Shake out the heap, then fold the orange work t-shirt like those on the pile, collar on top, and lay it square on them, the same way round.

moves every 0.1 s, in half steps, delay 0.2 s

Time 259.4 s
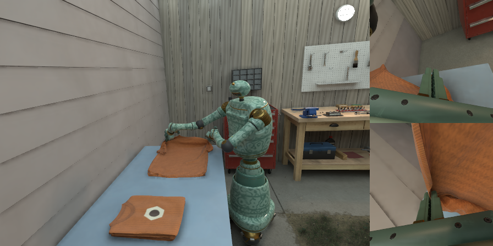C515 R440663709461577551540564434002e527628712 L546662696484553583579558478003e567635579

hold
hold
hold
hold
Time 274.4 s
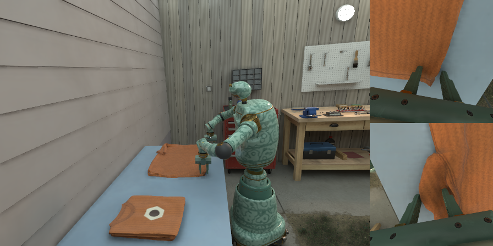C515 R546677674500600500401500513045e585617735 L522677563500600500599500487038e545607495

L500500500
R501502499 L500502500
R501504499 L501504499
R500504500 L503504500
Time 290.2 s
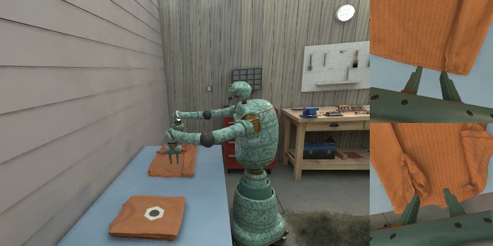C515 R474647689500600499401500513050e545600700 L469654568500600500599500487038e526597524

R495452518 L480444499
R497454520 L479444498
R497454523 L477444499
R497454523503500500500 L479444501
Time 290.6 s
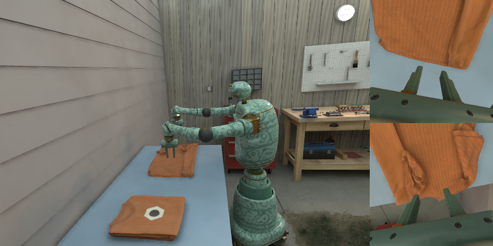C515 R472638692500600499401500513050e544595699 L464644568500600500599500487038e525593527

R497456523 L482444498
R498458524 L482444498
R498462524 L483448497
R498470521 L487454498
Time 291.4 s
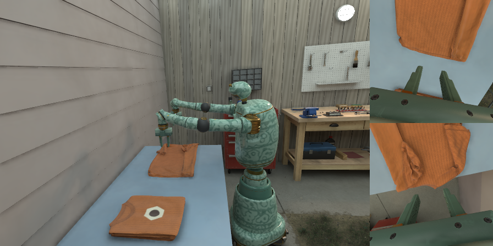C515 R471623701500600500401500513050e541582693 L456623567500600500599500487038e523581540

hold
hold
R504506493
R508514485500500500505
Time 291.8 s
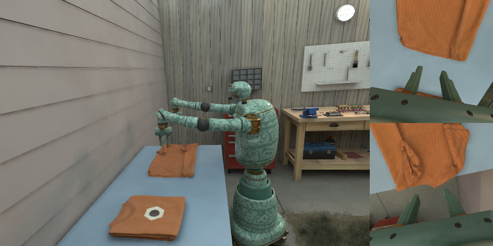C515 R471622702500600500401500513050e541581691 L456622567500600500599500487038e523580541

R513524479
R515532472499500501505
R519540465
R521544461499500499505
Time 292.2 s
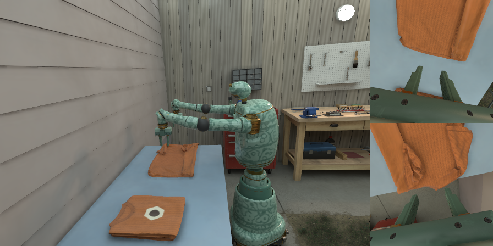C515 R473627697499600501401499513060e543589699 L456622567500600500599500487038e523580541

R521546458499500499500
R521546458499500499504
R521546458
R521544461499500501504
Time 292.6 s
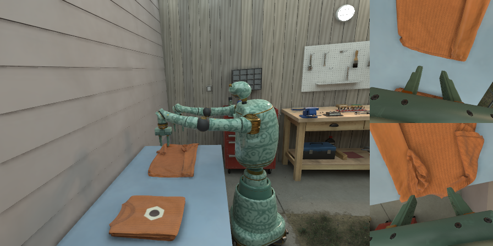C515 R477637689500600501401500513069e546597703 L456622567500600500599500487038e523580541

R519538465
R515534469
R511526476
R509516483
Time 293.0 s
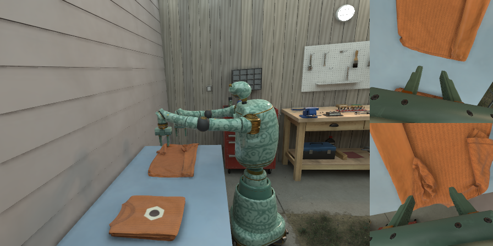C515 R480645682499600500401499513073e548603705 L456622568500600500599500487038e523580541

R506508492
hold
hold
hold
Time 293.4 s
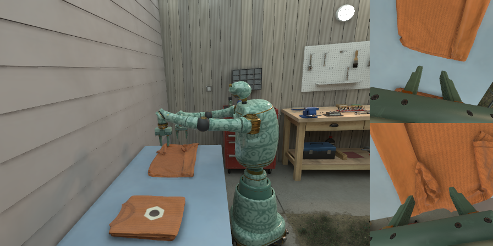C515 R482648679499600500401499513073e548605705 L456622567500600500599500487038e523580541

R503504503500500500497
R505512506500500500486
R508522509
R510530510499498499486
R508538512
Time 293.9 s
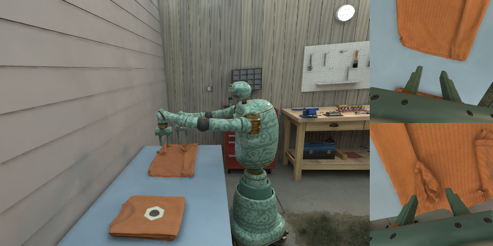C515 R482650680499600500401499513059e549606705 L456622567500600500599500487038e523580541

R507542510500500500491
R507542507
R507544504
R504544502500500500500
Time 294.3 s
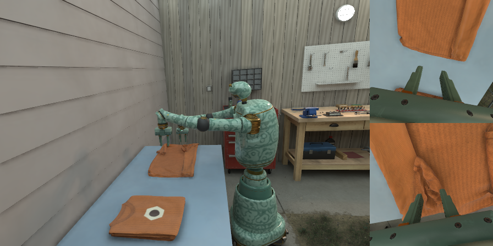C515 R484659682500600500401500513036e551611707 L456622567500600500599500487038e523580541

R503544500
R503540500
R500534500
R500526500
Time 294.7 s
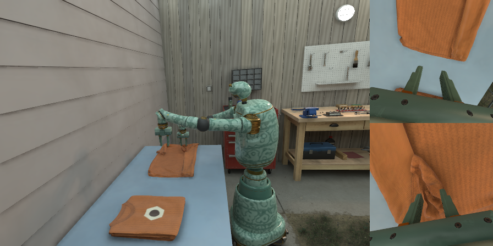C515 R484669682500600500401500513036e553616706 L456622567500600500599500487038e523580541

R501518501
hold
R501500499
hold
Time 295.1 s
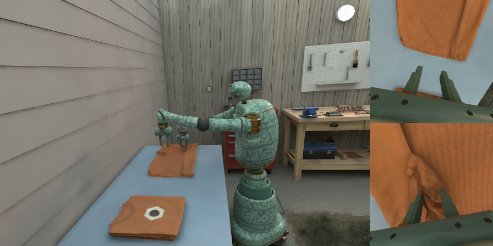C515 R484675683500600500401500513036e553619705 L456622567500600500599500487038e523580541

hold
R501500501500500500464
hold
hold
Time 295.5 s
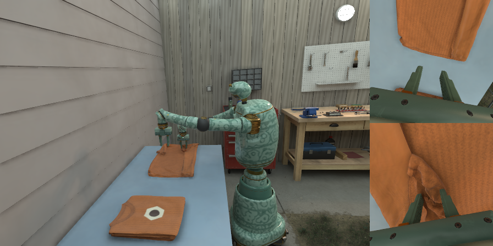C515 R484675682500600500401500513034e553619705 L456622567500600500599500487038e523580541

R501498499
hold
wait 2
R500490500
R503480500
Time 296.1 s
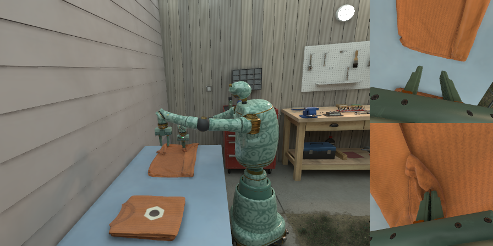C515 R484675682500600500401500513003e553619705 L456622567500600500599500487038e523580541

R503470500
R504462499
R507454499
R510452499
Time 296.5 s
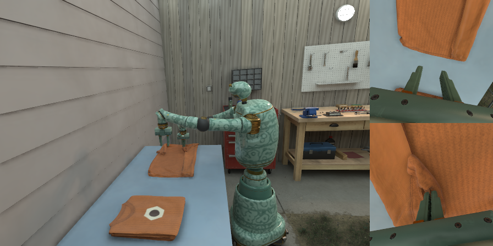C515 R485670682500600500401500513003e553617706 L456622567500600500599500487038e523580541

R513450499
R517454498
R521454496
R527456497
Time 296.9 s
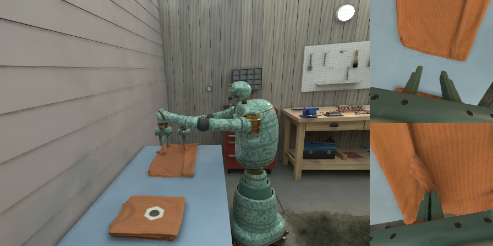C515 R487660682500600500401500513003e553613709 L456622567500600500599500487038e523580541

R531456498
R534458495
R536464494
R534470495
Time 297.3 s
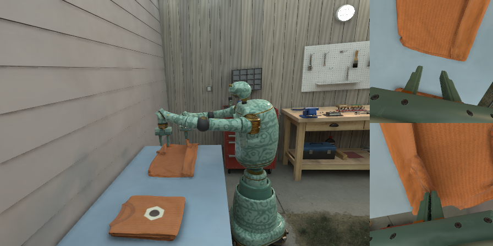C515 R492650682499600500401499513003e555608714 L456622567500600500599500487038e523580541

R527478497
R520484498
R511492497
hold
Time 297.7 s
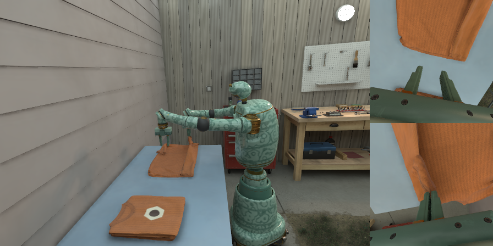C515 R499644680499600500401499512003e558604720 L456622567500600500599500487038e523580541

hold
hold
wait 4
R496502501
R489508503
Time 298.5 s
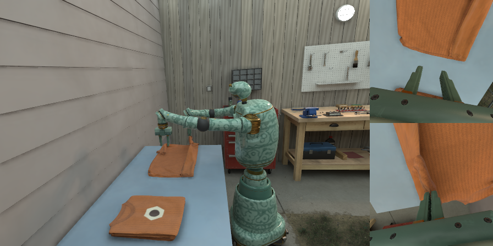C515 R499643680500600500401500512003e558603720 L456622567500600500599500487038e523580541

R480514502
R474520502
R470524503
R466528505
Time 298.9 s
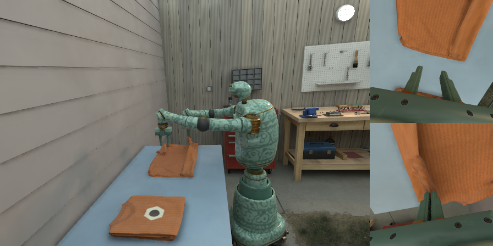C515 R496646681500600500401500512003e556605717 L456622567500600500599500487038e523580541

R466530505501500501500
R467532503
R469532505
R469532505
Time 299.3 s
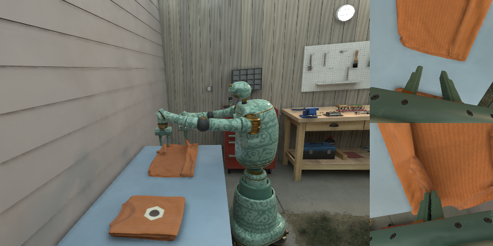C515 R489653682501600500401501513003e553609711 L456622567500600500599500487038e523580541

R470534503
R470536503
R472536505
R472534505
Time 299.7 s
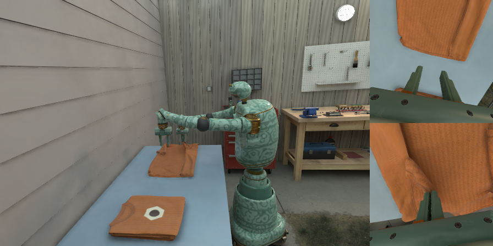C515 R483660682501600500401501513003e551611706 L456622567500600500599500487038e523580541

R476532504
R480528502
R484522504
R489514503
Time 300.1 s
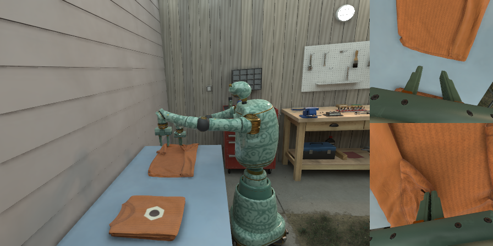C515 R477668683501600500401501513003e547613698 L456622567500600500599500487038e523580541

R496506501501500501500
hold
hold
hold
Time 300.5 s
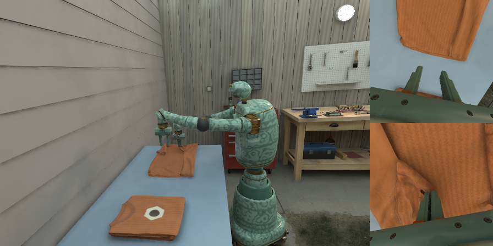C515 R475672684501600500401501513003e546613694 L456622567500600500599500487038e523580541

hold
R507492499
R513484499
R520476495
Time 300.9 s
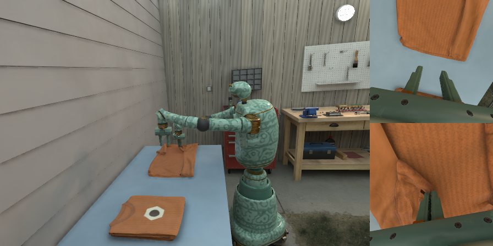C515 R475672684501600500401501513003e546613694 L456622567500600500599500487038e523580541

R527468497
R534462495
R540460493
R541460491499500499500
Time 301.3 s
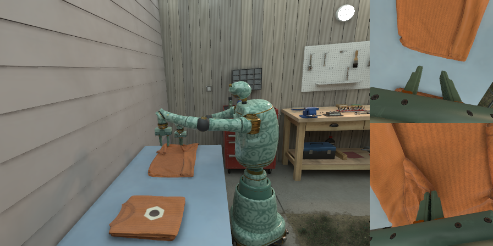C515 R480664683500600501401500513003e550613703 L456622567500600500599500487038e523580541

R543460493
R543462493
R543464493499500499500
R545466493
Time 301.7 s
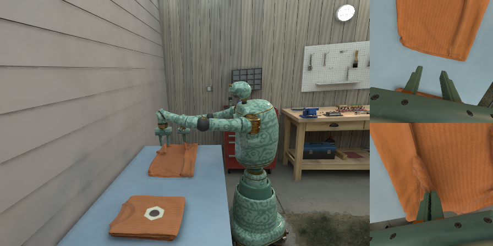C515 R488657682499600501401499513003e553612709 L456622567500600500599500487038e523580541

R545468493
R547470491
R548472493
R550472491
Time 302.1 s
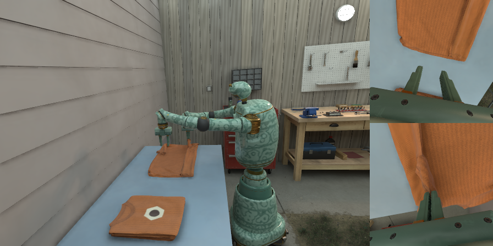C515 R497650680499600500401499513003e557608717 L456622567500600500599500487038e523580541

R551472493
R553474492
R553476492
R548480493
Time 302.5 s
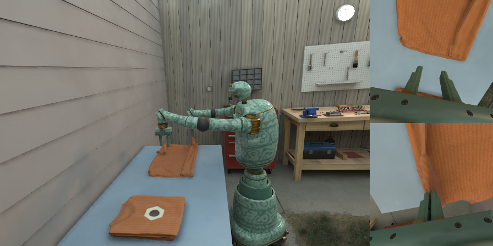C515 R508644679499600501401499513003e562604723 L456622567500600500599500487038e523580541

R543482493
R533488494
R521492496499500499500
R511494497
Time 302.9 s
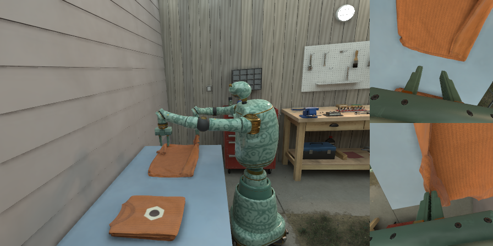C515 R518640677499600500401499512003e566600728 L456622568500600500599500487038e523580541

hold
hold
hold
hold
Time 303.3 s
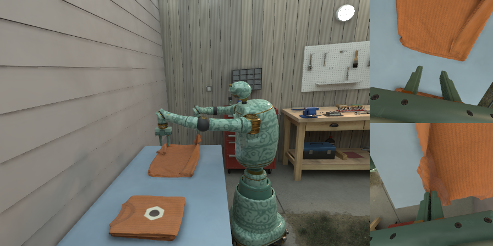C515 R520639677499600500401500513003e567599729 L456622567500600500599500487038e523580541

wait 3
R496504501
R490512501
R483518502e493522490
R476522504
R470528503
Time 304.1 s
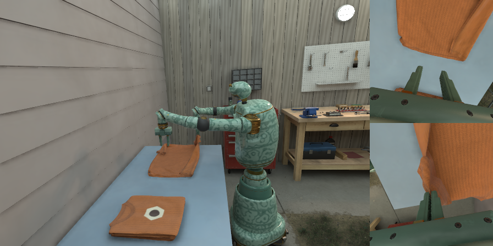C515 R518641677500600500401500513003e567600729 L456622567500600500599500487038e523580541

R466534505
R466534505
R466534505
R464534506
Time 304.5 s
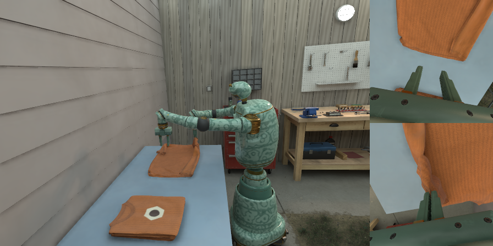C515 R510649678500600500401500513003e564607724 L456622567500600500599500487038e523580541

R464534506
R466534505
R466532505501500501500
R466534505
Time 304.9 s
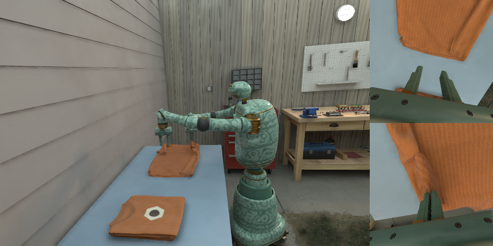C515 R503656679501600500401501513003e562611721 L456622567500600500599500487038e523580541

R464534506
R464534506
R464534506
R464532506
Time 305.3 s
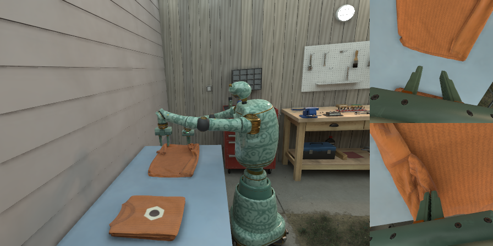C515 R496664680501600500401501513003e559615715 L456622567500600500599500487038e523580541

R466532508
R470530506
R474526505
R479518504
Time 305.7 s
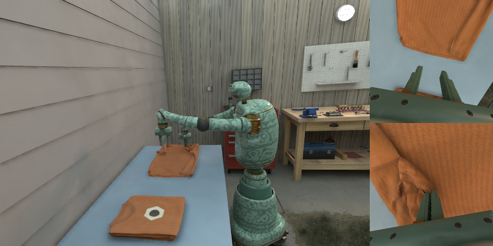C515 R488673682501600500401501513003e555619707 L456622567500600500599500487038e523580541

R486512502
hold
hold
R500500500501500501500
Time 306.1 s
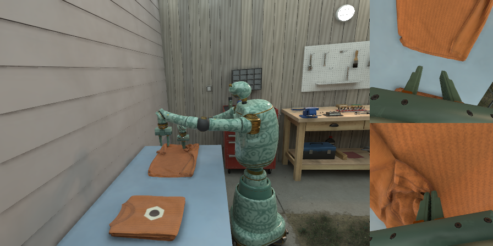C515 R484676682501600500401501513003e553620704 L456622567500600500599500487038e523580541

hold
hold
hold
hold
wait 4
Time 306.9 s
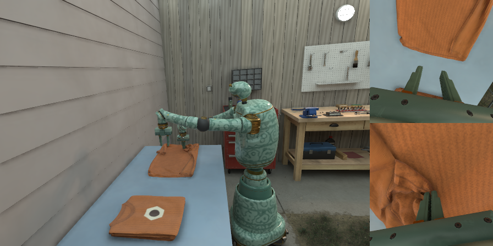C515 R484676682501600500401501513003e553620704 L456622567500600500599500487038e523580541

hold
hold
hold
hold
R500500500500500500521
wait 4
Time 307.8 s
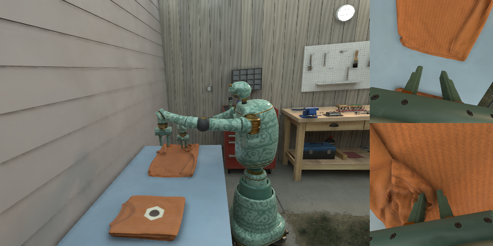C515 R484676682501600500401501513024e553620704 L456622567500600500599500487038e523580541

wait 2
R493500501
R483498505499500501500
R470494506
R460492507500500503500
R449484510
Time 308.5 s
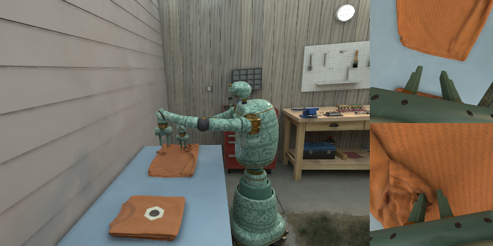C515 R482676683501600500401501513024e552619702 L456622567500600500599500487038e523580541

R446478513501500501505
R453470511
R464462512503500503513
R477454514e476438440
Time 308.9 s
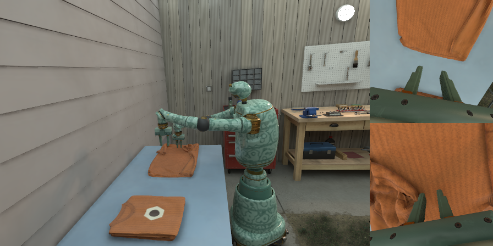C515 R472673685501600499401501513029e544612690 L456622568500600500599500487038e523580541

R487448515501500501513e487448469
R492444518501500501500e493462493
R497460517e496470493
R500482506e497482491
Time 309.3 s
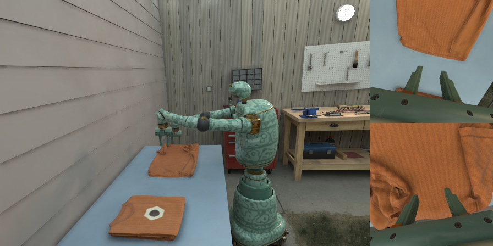C515 R467663687500600500401500512055e538598678 L456622567500600500599500487038e523580541

Re500494497
hold
hold
hold
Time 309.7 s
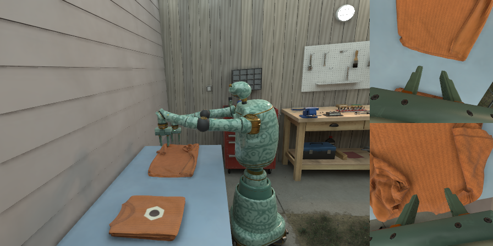C515 R467660689500600500401500512055e538595677 L456622567500600500599500487038e523580541

R503492497497500500516e506526530
R510482502499500499517e518550560
R518470513e522548564
R522462518
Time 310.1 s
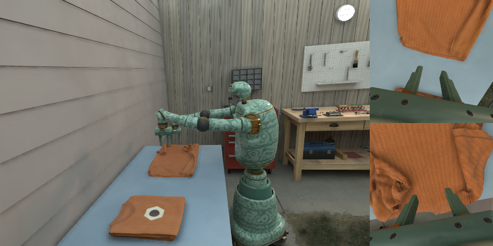C515 R467659688500600499401500512071e538597680 L456622567500600500599500487038e523580541

R525452518
R529446519500502500504
R529442522
R526444522
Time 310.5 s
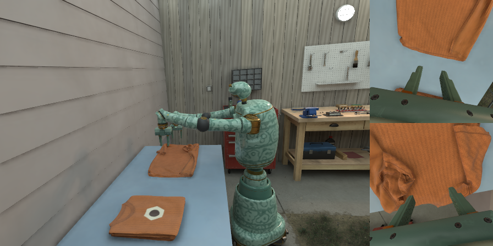C515 R470651692499600500401499512072e542605692 L456622567500600500599500487038e523580541

R528444521
R528444521500500497503
R525450521e510466534
R521456516e512460536
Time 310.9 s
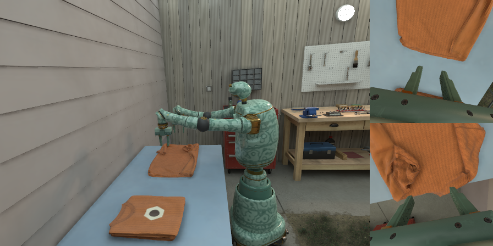C515 R476638697498600500401498513076e546605700 L456622567500600500599500487038e523580541

R517466512499500499500e509468527
R513478507e505480517
R507488504
hold
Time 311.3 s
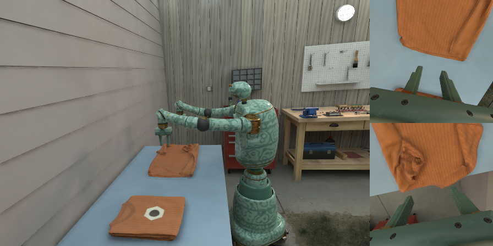C515 R480628701499600501401499513079e548598707 L456622568500600500599500487038e523580541

hold
hold
R504504493500500500497
R508512485500500500492
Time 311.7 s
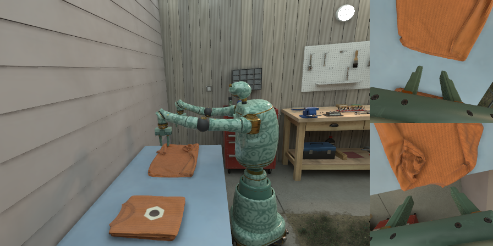C515 R481627702500600500401500513079e549597708 L456622567500600500599500487038e523580541

R509524478e508506512
R511532471499500499492e510506513
R514538465
R517544462500500500492
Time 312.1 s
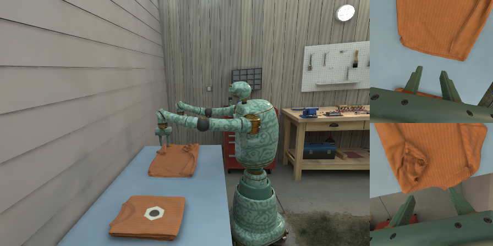C515 R482631698500600500401500513063e550598710 L456622567500600500599500487038e523580541

R515546464500500500500
R515548466499498499492
R514550471
R513550473500500500493
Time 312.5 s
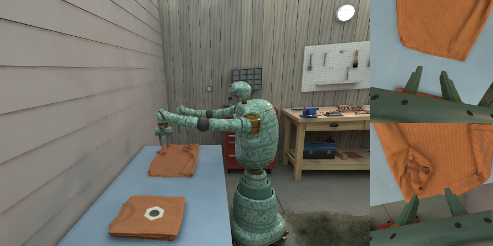C515 R485641690500600500401500513047e551604711 L456622567500600500599500487038e523580541

R512552475
R510552479
R512552483
R510554485499500501496
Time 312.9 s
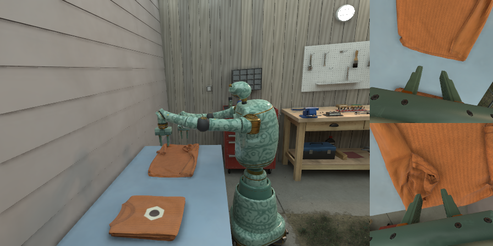C515 R488652684500600500401500513040e553611710 L456622567500600500599500487038e523580541

R509556489
R509556492
R506552495
R503544497
